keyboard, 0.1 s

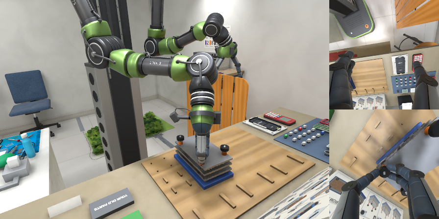R 83 325 451, 0 100 0, 21 0 98, 14, tips 0 -17 144, 12 14 145, -12 14 145. L 272 208 889, 0 100 0, 97 0 26, 126, tips 0 75 145, 12 -74 147, -12 -74 147. Base. Camera 429, -2 37 93, 100 7 0

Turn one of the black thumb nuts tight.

R> e6 x13
